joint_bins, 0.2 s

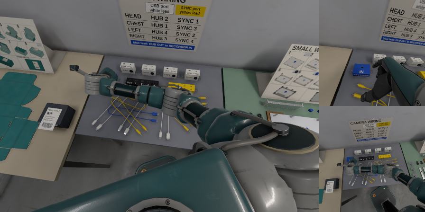R joints 42 0 -66 71 -5 -80 117, 614 122 119, 31 32 -90, 71 -70 -1, 61, tips 15 -5 124, 16 98 125, 6 44 74, -10 40 66, -21 39 60. Torso joints 843. Base. Head -18 65. Camera 111 -20 741, 39 -13 -91, -31 -95 0

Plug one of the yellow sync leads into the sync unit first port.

125 125 125 114 122 139 136 122 128 133 126 128 120 122 128 128 128 128 128 128 128 128 128 128 128 128 128 128 128
